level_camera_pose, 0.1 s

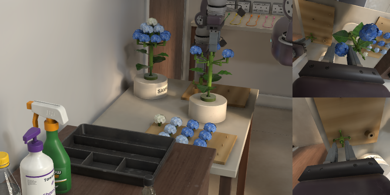R 249 640 1940, 1 100 0, -30 0 -95, 26. L 261 469 1702, 2 100 3, -30 4 -95, 39. Base. Camera 1446, 1 37 93, 100 -2 0
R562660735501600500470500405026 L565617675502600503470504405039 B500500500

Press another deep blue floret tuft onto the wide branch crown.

L565618676502600503470504405000
